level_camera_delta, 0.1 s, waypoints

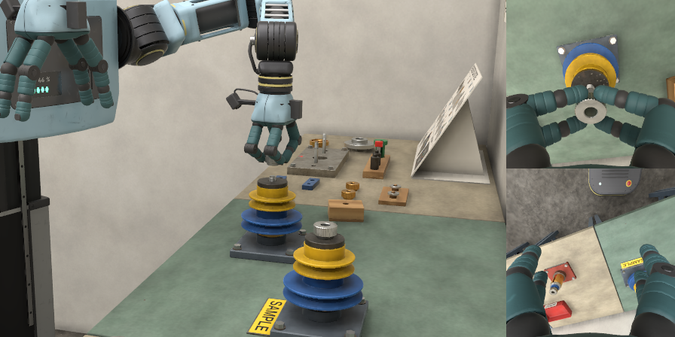R -242 130 884, 0 100 0, 57 0 82, 112, tips 19 -66 131, 19 66 131, -19 66 131, -19 -66 131. L 40 291 1230, 0 100 0, 44 0 90, 4, tips 19 10 108, 19 -10 108, -19 -11 108, -19 11 108. Base. Camera 1302, 0 23 97, 100 -1 0

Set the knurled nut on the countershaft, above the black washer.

R499500499 L500514500500499500496t500497498i500505496m500505496r500494496 B501500500
